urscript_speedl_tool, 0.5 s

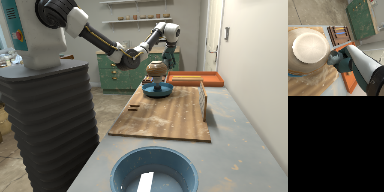R 150 246 1108, 25 96 -12, -36 21 91, 0, tips 16 46 121, 22 59 125, 4 56 125, -13 51 122, -28 54 109. Base. Camera 412, -2 36 93, 100 5 0

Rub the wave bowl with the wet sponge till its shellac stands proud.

speedl(in_tool([0.015, -0.044, 0.091, 0.02, 0.34, 0.13]), a=5)
rq_move(255)
set_thumb([0.000, 0.000, 0.000])
set_index([0.000, 0.000, 0.000])
set_middle([0.000, 0.000, 0.000])
set_ring([0.000, 0.000, 0.000])
set_little([0.000, 0.000, 0.000])
set_base([0.000, 0.000, 0.000])
